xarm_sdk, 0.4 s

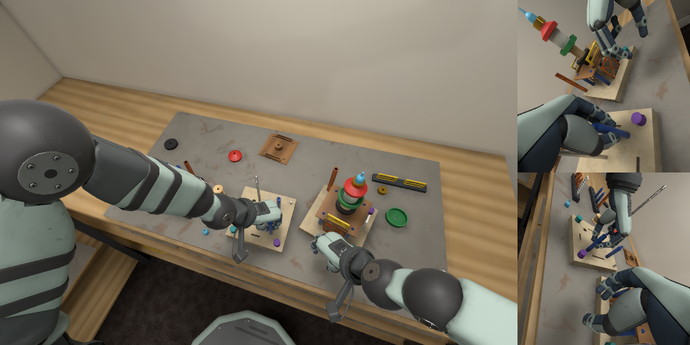R 390 -144 93, 0 0 -100, 71 71 0, 32, tips 13 17 105, 20 62 105, 5 62 105, -8 34 55. L 432 0 77, 2 -1 -100, -71 71 -2, 3, tips 14 -30 104, 20 -47 105, 6 -44 105, -8 -37 47. Base. Camera 219 -87 675, 50 23 -83, 32 -94 -7
right.set_servo_cartesian([390.0, -144.3, 92.5, -180.0, 0.0, 134.9])
right.set_gripper_position(337)
right.move_thumb(12.9, 17.1, 104.8)
right.move_index(20.1, 61.7, 105.1)
right.move_middle(5.2, 61.6, 105.0)
right.move_ring(-8.3, 33.6, 55.3)
left.set_servo_cartesian([432.2, 0.1, 77.0, -178.8, 0.4, -135.0])
left.set_gripper_position(35)
left.move_thumb(13.8, -29.8, 104.1)
left.move_index(19.9, -47.1, 105.4)
left.move_middle(5.8, -44.3, 104.5)
left.move_ring(-8.3, -36.6, 46.7)
base.move(0.0, 0.0, 0.0)

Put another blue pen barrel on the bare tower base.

right.set_servo_cartesian([390.0, -144.1, 92.5, -180.0, 0.0, 134.9])
right.set_gripper_position(338)
right.move_thumb(13.0, 17.1, 104.8)
right.move_index(20.1, 61.1, 105.0)
right.move_middle(5.2, 61.7, 105.0)
right.move_ring(-8.3, 33.6, 55.4)
left.set_servo_cartesian([430.0, -1.7, 73.4, -178.8, 0.4, -135.0])
left.set_gripper_position(0)
left.move_thumb(10.8, -41.8, 100.1)
left.move_index(18.8, -41.4, 103.2)
left.move_middle(5.0, -37.5, 100.9)
left.move_ring(-8.3, -36.2, 46.7)
